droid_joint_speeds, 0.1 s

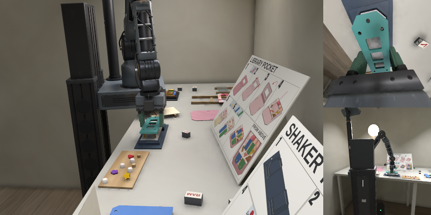R joints 81 29 132 1 19 -161, 115 -324 52, 0 0 -100, 99 -17 0, 57. Torso joints 525. Base. Camera 120 -1320 401, 3 96 -28, 100 -5 -5

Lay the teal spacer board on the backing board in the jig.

[0.01, 0.02, 0.03, 0.00, -0.05, -0.02, 0.50, 0.000, 0.000, 0.000, 0.00]
